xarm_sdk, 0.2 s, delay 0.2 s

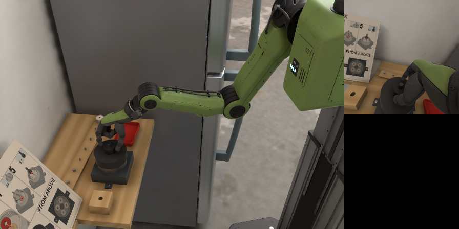R 622 -187 125, 24 29 -93, 86 -51 6, 28, tips 15 17 125, 15 77 125, 6 44 74, -10 40 66. Camera 570 655 951, -14 -75 -65, -98 19 -1
arm.set_servo_cartesian([621.7, -187.0, 124.7, 176.3, -21.7, 60.4])
arm.set_gripper_position(249)
arm.move_thumb(14.9, 17.2, 124.6)
arm.move_index(15.2, 77.0, 125.3)
arm.move_middle(6.2, 43.8, 74.2)
arm.move_ring(-9.9, 40.3, 66.0)

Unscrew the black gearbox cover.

arm.set_servo_cartesian([620.4, -187.6, 116.8, 178.1, -28.7, 52.9])
arm.set_gripper_position(257)
arm.move_thumb(14.8, 16.4, 124.6)
arm.move_index(15.1, 77.5, 125.3)
arm.move_middle(6.2, 43.8, 74.4)
arm.move_ring(-9.9, 40.3, 66.2)
